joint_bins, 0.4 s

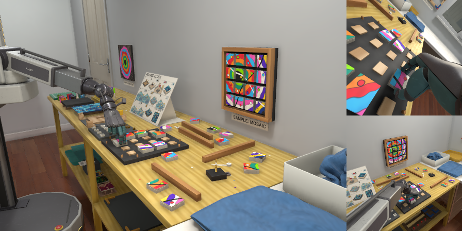R joints 38 75 143 -27 -47 48, 569 -473 845, 0 1 -100, 29 -96 -1, 50, tips 15 12 123, 24 77 123, 6 77 123, -8 29 64, -17 31 56. Torso joints 704. Base. Camera 530 -1751 1289, 21 94 -26, 97 -23 -4

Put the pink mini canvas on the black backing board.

130 132 130 121 132 130 189 128 122 128 128 137 128 128 136 128 128 129 136 127 128 135 128 128 128 128
